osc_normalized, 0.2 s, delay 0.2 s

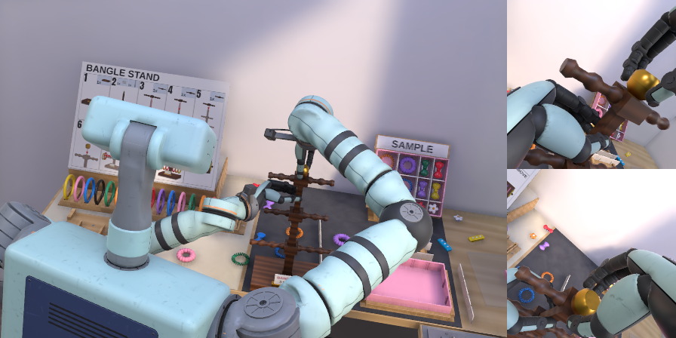R 607 -98 1060, -1 0 -100, 99 17 -1, 34, tips 12 16 104, 18 62 105, 3 62 105. L 605 -95 990, 44 -89 -11, -90 -44 -1, 7, tips 13 -28 104, 18 -48 105, 3 -48 105. Base. Camera -542 -430 1801, 79 31 -53, 41 -91 9

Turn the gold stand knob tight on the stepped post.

[0.000, 0.000, 0.000, 0.013, -0.007, 0.061, 0.16, 0.000, 0.000, 0.000, 0.000, 0.000, 0.000, 0.000, 0.000, 0.000, 0.000, 0.000, 0.000, 0.000, 0.000, 0.000, 1.00, 0.000, 0.000, 0.000, 0.000, 0.000, 0.000, 0.000, 0.000, 0.000, 0.000, 0.000, 0.000]
